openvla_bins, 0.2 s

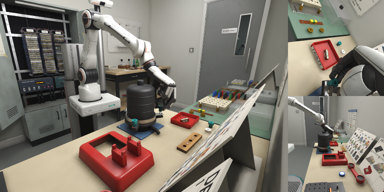R 84 49 748, -14 98 14, 97 16 -17, 16, tips 22 46 176, 34 85 178, 9 83 178, -14 60 79, -31 59 72. Base. Camera 361, 1 -96 -29

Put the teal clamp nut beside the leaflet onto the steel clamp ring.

128 132 129 128 128 128 3 128 128 128 128 128 128 128 128 128 128 128 128 128 128 128 128 128 128
